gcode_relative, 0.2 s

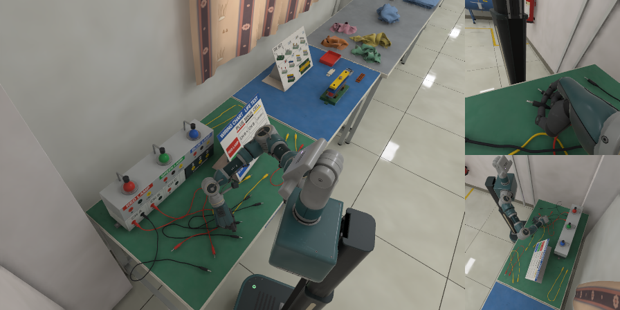R 291 -145 28, -37 -22 -90, -49 87 -2, 1, tips 18 35 106, 19 57 108, 7 45 63, -10 42 56, -22 42 51. Base. Camera 135 476 1249, 19 -62 -76, -94 -35 5

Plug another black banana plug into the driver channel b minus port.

G91 G1 X10.3 Y0.8 Z5.7 A0.7 B-5.8 C4.1 S0.4
